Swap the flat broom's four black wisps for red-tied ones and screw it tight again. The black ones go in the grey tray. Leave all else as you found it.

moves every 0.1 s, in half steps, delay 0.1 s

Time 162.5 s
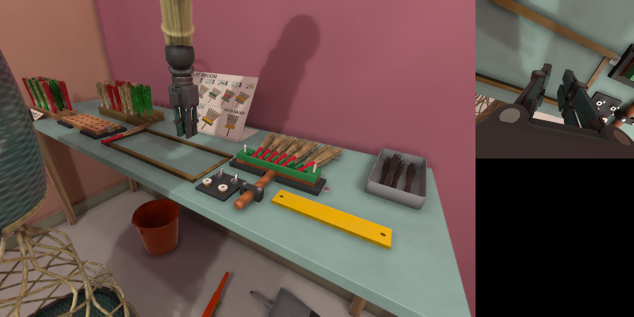C527 R454565427501600500590499456023e467410358

R401504545502496502500e447500561
R401504545e443502559
R399502547500496500500e443504559
R401502545500496500500
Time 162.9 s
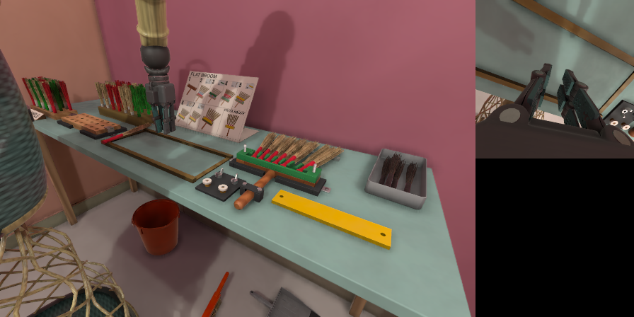C527 R432566437501600500591499458023e454409372

R401502545500496502500
R401504545502496502500
R401504547502496502500e443512549
R401502545e447516547
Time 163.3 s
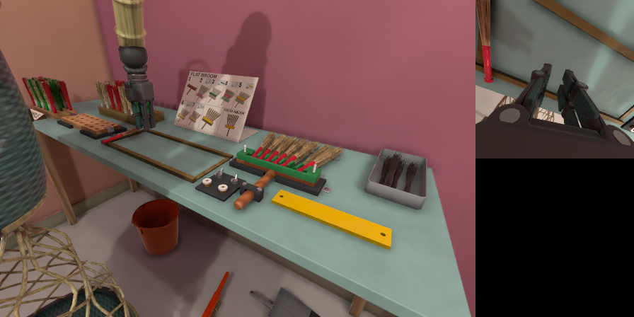C527 R411566447501600500592499461023e440411384

R401502545500496502500e445518545
R403504543e443520545
R411512539500496500500e457526545
R426518535e483534544
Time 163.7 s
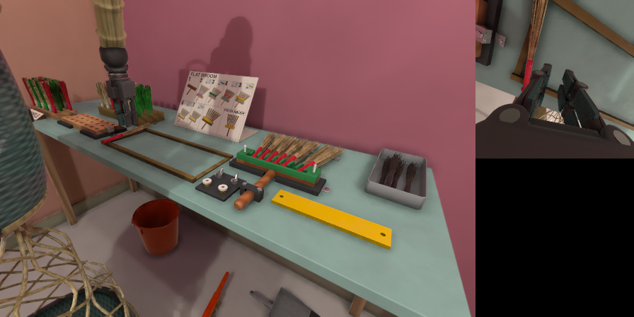C527 R389567457500600500593499463023e428414395

R454520523502498502500e502534534
R478518510502498502500e510526522
R492512504
hold
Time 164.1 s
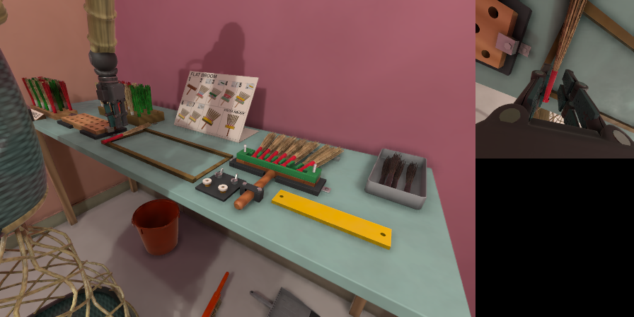C527 R378571462501600500594500465023e426421402

R500500500
hold
hold
hold
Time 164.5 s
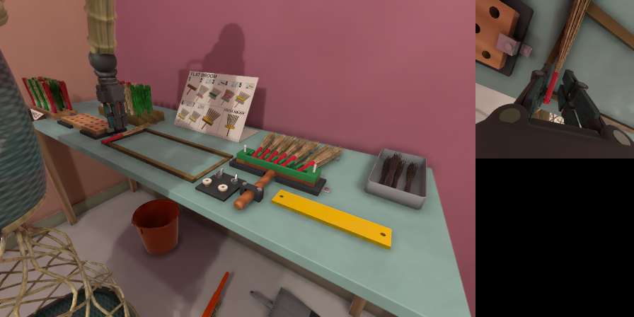C527 R378572462500600500594500465023e426421403

hold
R502500500
hold
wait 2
R500516498e512514510
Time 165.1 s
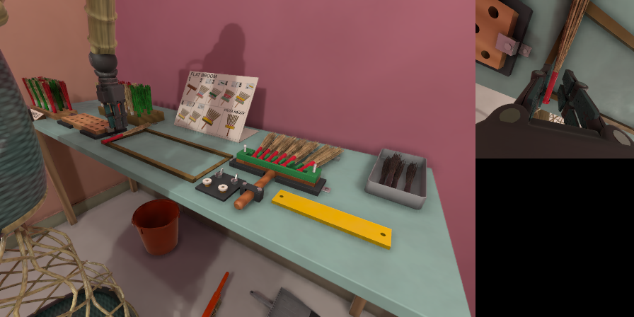C527 R378572462500600501594500465023e426421403

R502532496500502500500e520528520
R502540498e510528524
R500538498500502500500e496522520
R498528498e498518516
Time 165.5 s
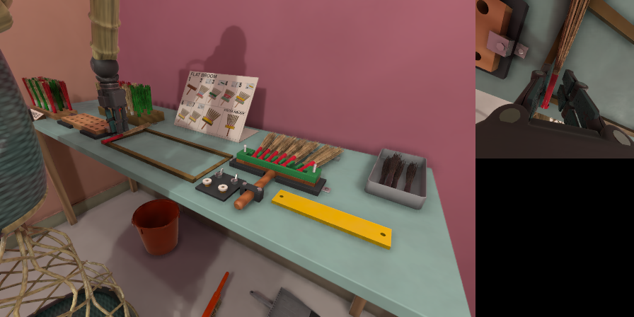C527 R378577462500600500593500464023e429426406

R498518498e506516512
R502508500e506508506
Re502504502
R498500500
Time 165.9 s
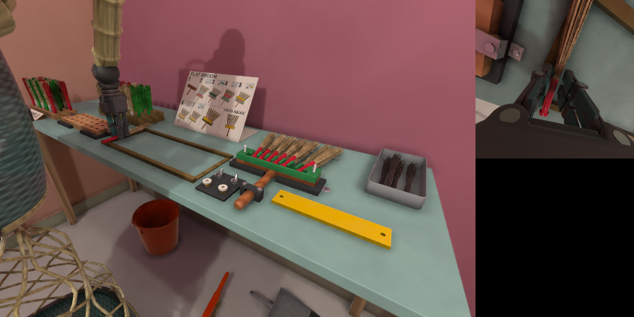C527 R379582461500600500593500464023e429429409

R498500500500500500491
hold
hold
hold
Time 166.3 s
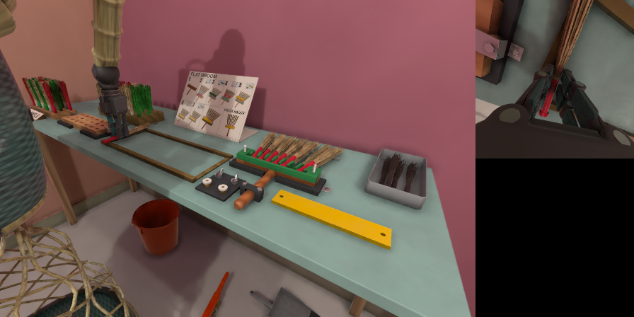C527 R378582461500600500593500464016e429429409

hold
R500500500500500500497
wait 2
R500490500
R500478500
R508458496
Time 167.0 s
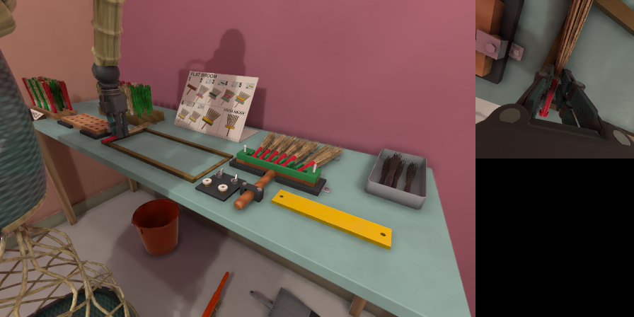C527 R378581461500600500593500464016e429429408

R520446492
R544450481500502500500e547470453
R566466469500504500500e557474451
R585480461500506500500e563476447
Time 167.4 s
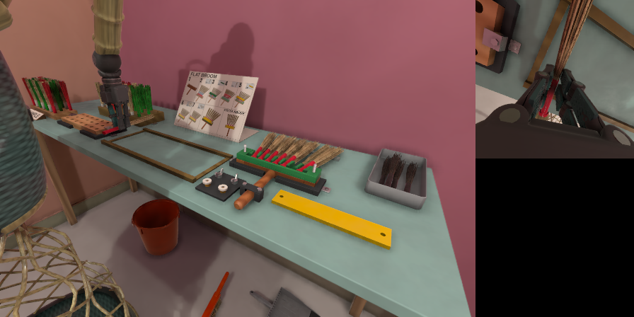C527 R385571458500600501593500463016e435423401

R597488459500506500500e563480447
R599494457498506500500e565484445
R599494457498506500500e563488443
R599494455500506498500e561488439
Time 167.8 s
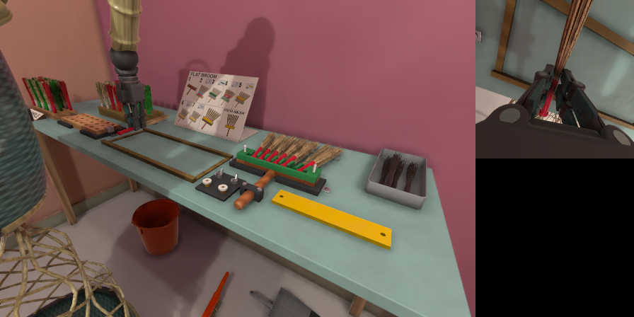C527 R405569449500600500591501459016e449418389

R599494457500506498500
R599494457
R599494457500504498500e559496433
R599494457500506498500
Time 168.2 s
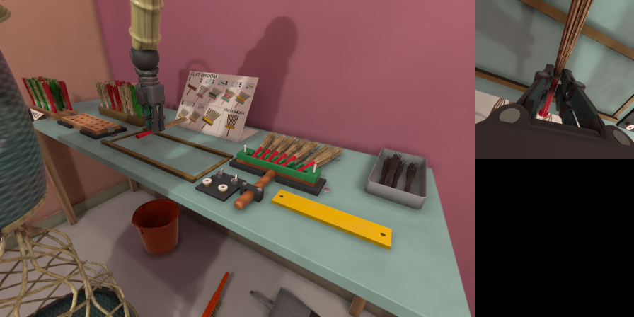C527 R427567439500600501590500456016e463416375

R599494455500506500500
R599492455498506500500e557502427
R599492457498506498500e555506425
R599494459500506498500e549508425
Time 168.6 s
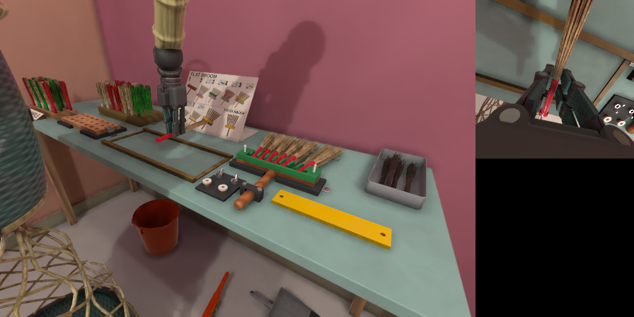C527 R448566429499600501588501452016e476417358

R599494459500506498500e545510423
R599492457500506498500e543510421
R599494457500506498500e539512423
R601494459500506498500e537516425
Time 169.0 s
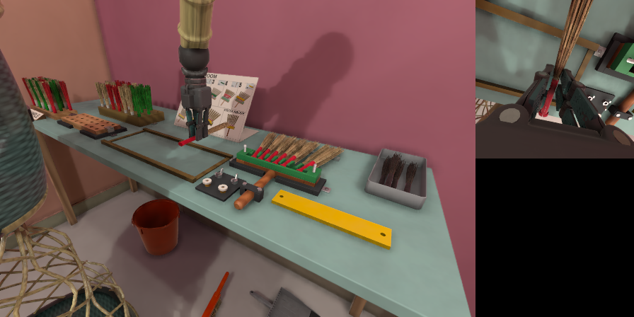C527 R470565419500600501585501448016e487419341

R601494463498506498500e535520430
R604496473
R606498483498504498500
R608498491500506498500e531530462
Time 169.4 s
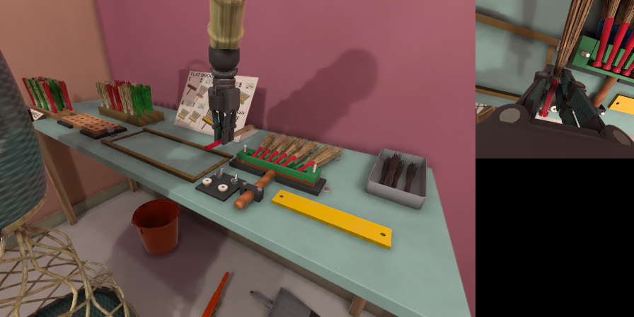C527 R492564412500600501583501445016e495424325

R608498495500506498500e532534466
R610500494500506498500e528534474
R610500496500506498500e526534480
R608500497500506498500e526534484
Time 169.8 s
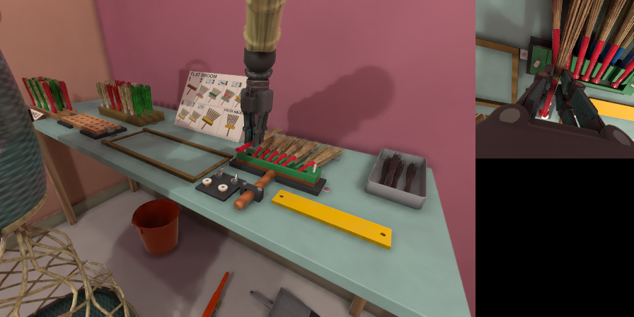C527 R515564410500600501581500441016e502431316

R608500495500506498500e524534488
R608500495500506498500e522534492
R604504495500506498500e522534498
R588514497
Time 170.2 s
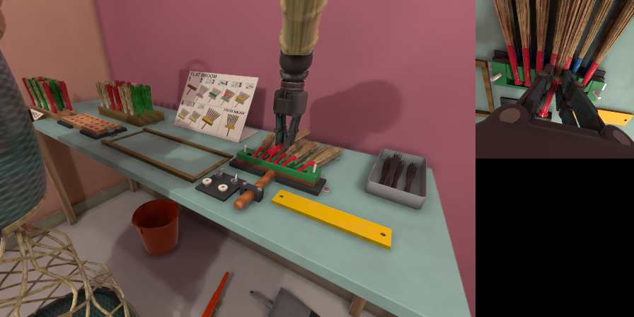C527 R539564408500600500578500438016e507439313

R568526499500504498500
R540530501500504498500
R516526502
R502514502
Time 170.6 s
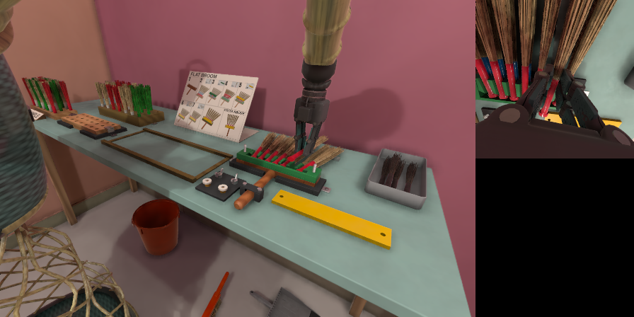C527 R552570407500600500576500436016e511446314

hold
hold
R498500500
hold
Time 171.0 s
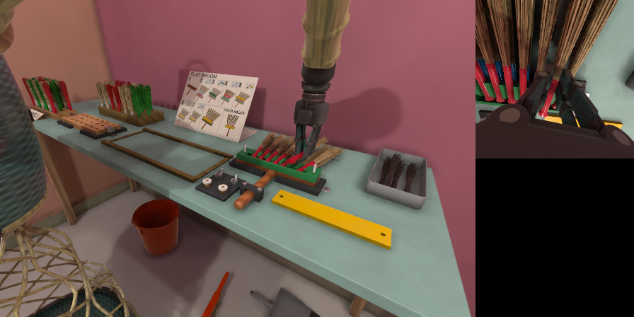C527 R552571407501600500576500436016e512446315

hold
R498498500
hold
R498498502
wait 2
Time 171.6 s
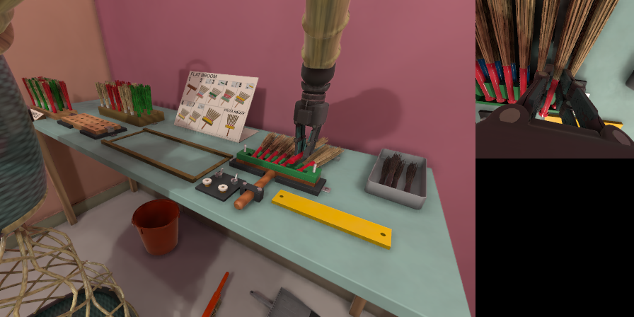C527 R552571407501600500576500436016e512446316

hold
R498508498
R500518498
R500522500
R500522502e508514502
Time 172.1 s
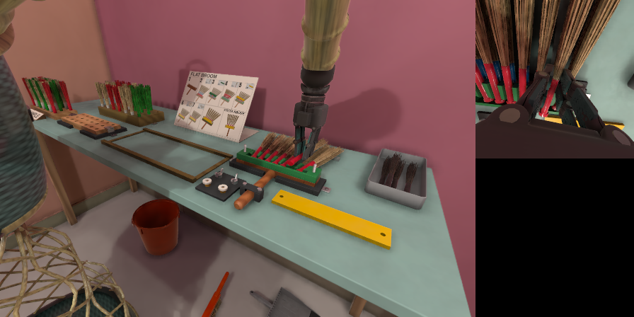C527 R551573407501600500576500436016e512447316

R498518500
R498512500
R498504502
hold
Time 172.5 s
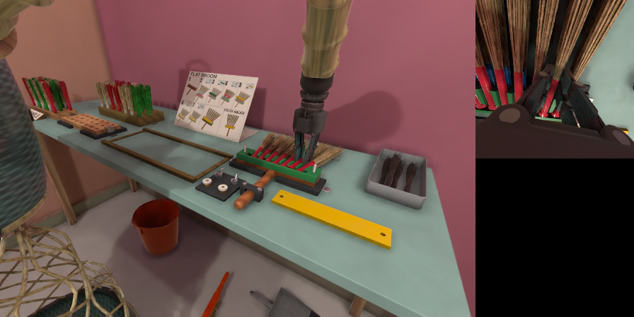C527 R552577407501600500576500436016e513449317

hold
hold
R500500500500500500503
hold
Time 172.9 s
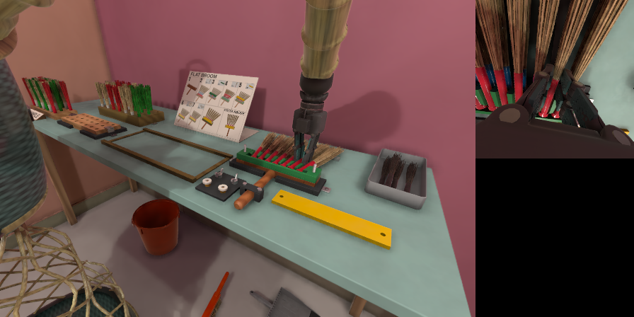C527 R552577407501600500576500436016e513449317

R498498500
hold
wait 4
R500492500
R500484500
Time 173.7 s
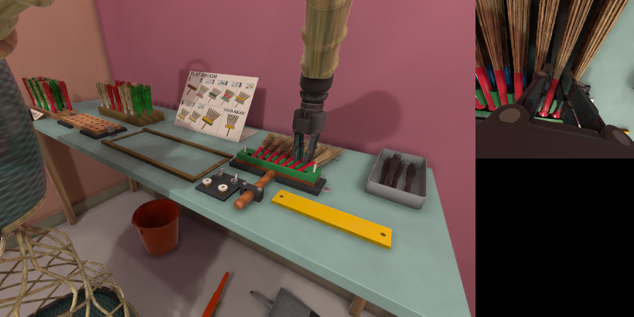C527 R552577407501600500576500436019e513449317

R498466498500498500500
R498450492500494500540
R498444474500476500540
R497452452500454500540e499498422
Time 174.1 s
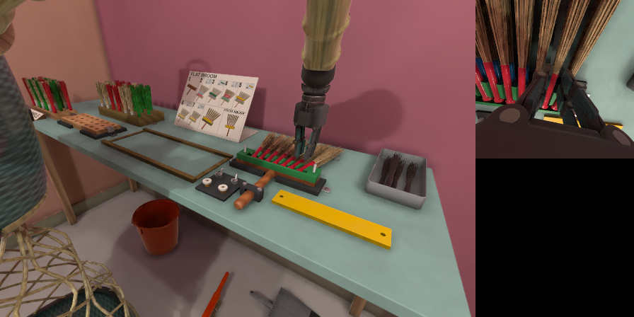C527 R552571406501600501578500437023e512446314

R497472426500432500527e505518396
R497492406500416500500e504530382
R495500398498408500500e502540376
R495500398498404500500e498546374
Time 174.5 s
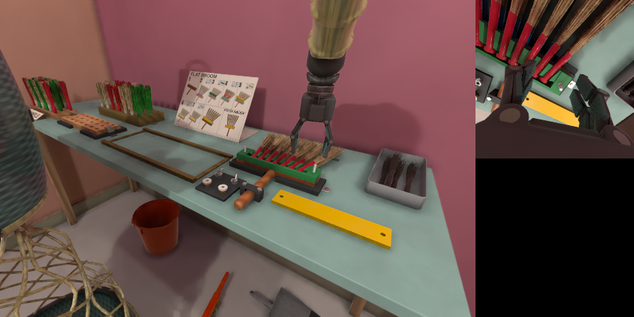C527 R551564392501600501598499479072e511448293

R495506400498404500500e494554378
R495516402498404502500e490562384
R495526408498408502500e489566396
R497530418498418500500e487564410
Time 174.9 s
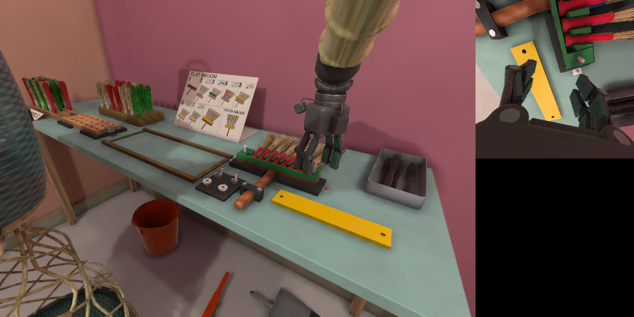C527 R550565370501600501587499549072e510460266

R497524442498440500500e489550436
R498516464498462500500
R498508484498482500500
hold
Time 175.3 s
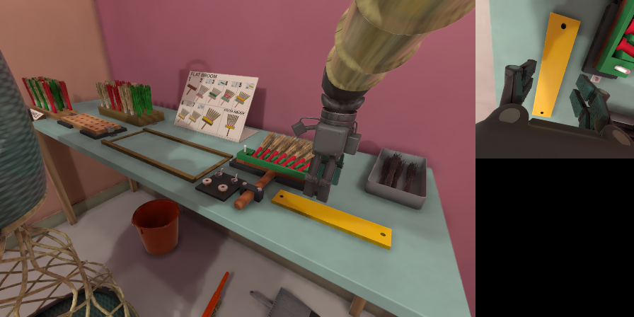C527 R549571357500600501556499583072e507472251

hold
R500498500500500500500
hold
hold
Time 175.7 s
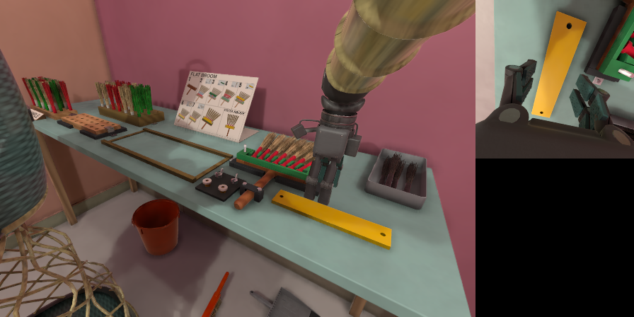C527 R549571356500600501554499584072e507472251

R498520500
R498542502
R498556502
R500556502e512512516
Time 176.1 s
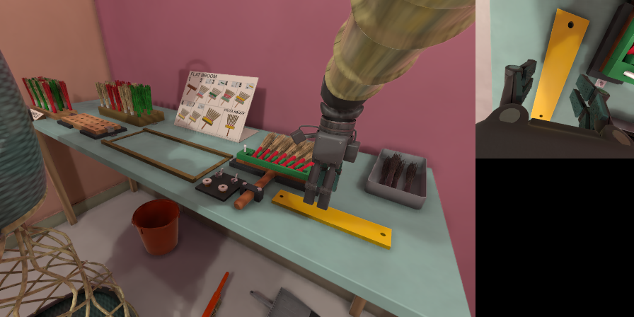C527 R549575356500600501554499584072e508473252

R498542500e508512510
R498524500e504506504
R498508500e502504502
hold
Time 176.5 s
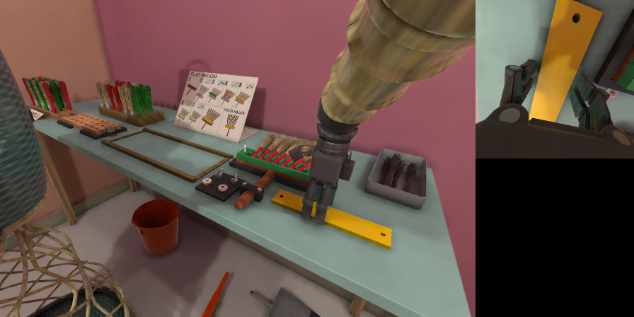C527 R549585356500600501554499584072e510474255

R498500500
R498500500500500500478
hold
hold
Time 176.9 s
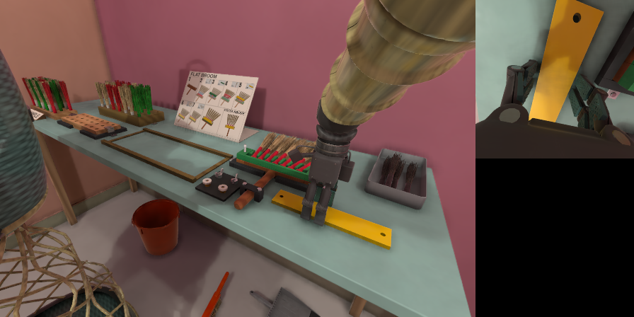C527 R549585356500600501554499584060e510475255

hold
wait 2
R500488502
R500474502
R498448500
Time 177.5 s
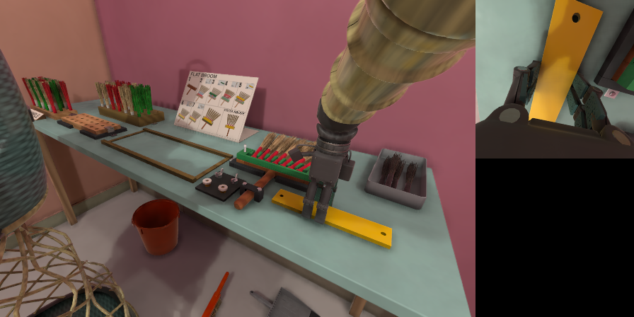C527 R549584356500600501554499584058e510474255

R496428502e486488480
R490420516e490478494
R482430534e496466516
R469454558e507454550
